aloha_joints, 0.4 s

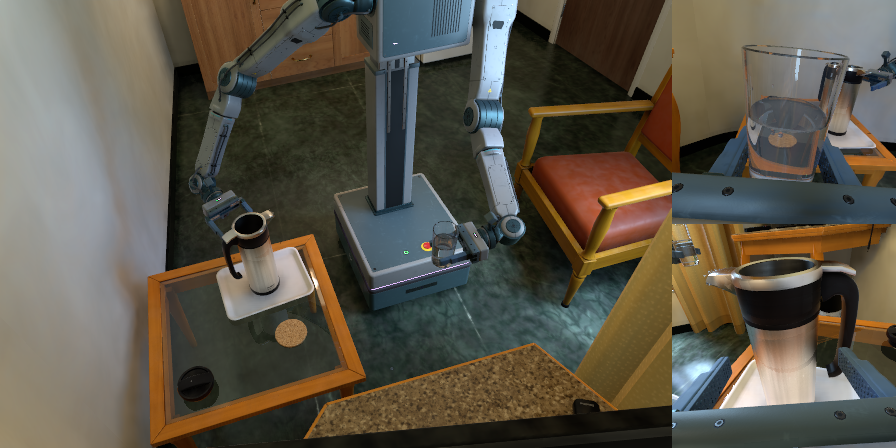R joints -34 45 44 -6 73 -142, 199 -643 627, 88 39 -28, 41 -91 0, 110. L joints 25 -13 40 75 -81 66, 560 -120 684, -5 -99 -11, -100 5 0, 61. Torso joints 730. Camera 1348 -585 1692, -69 16 -70, 28 96 -6
[0.433, -0.219, 0.694, 1.311, -1.407, 1.153, 0.56, -0.592, 0.787, 0.773, -0.097, 1.280, -2.487, 1.00, 0.730]

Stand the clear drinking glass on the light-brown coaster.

[0.434, -0.219, 0.686, 1.313, -1.405, 1.147, 0.46, -0.580, 0.782, 0.756, -0.107, 1.289, -2.486, 1.00, 0.774]
